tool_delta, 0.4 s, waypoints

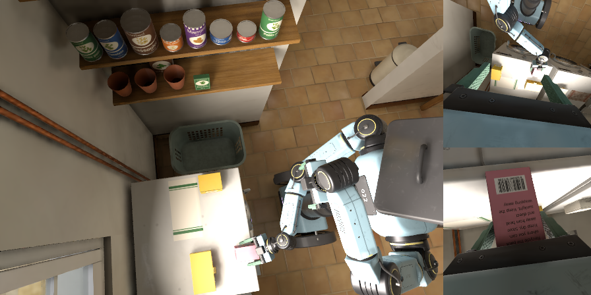R 124 1285 -142, -76 57 -29, 36 0 -93, 87. L 274 806 104, 0 100 0, 15 0 -99, 110. Camera 1355, 1 96 27, 100 -1 0

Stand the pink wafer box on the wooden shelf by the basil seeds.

R501500500499501500459 L500500499
